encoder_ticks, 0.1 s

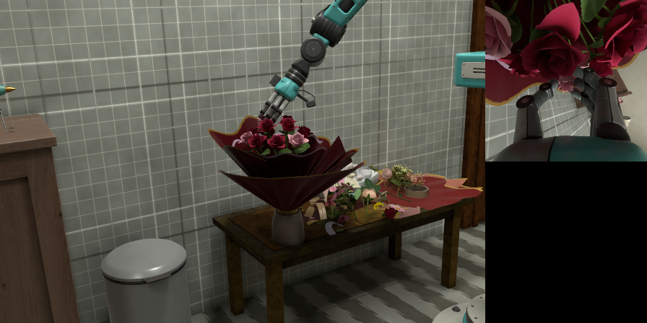R joints -46 73 74 -18 -2 -94, 442 567 379, 16 61 -78, -84 50 22, 21, tips 0 -19 122, 19 14 122, 0 17 123, -19 13 123. Camera -714 1235 604, 86 -43 -25, -46 -89 -6
1529,2878,2888,1840,2027,980,21,0,-19,122,19,14,122,0,17,123,-19,13,123

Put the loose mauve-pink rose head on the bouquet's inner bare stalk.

1529,2884,2884,1840,2026,980,6,0,-9,119,19,9,121,0,9,121,-19,11,122
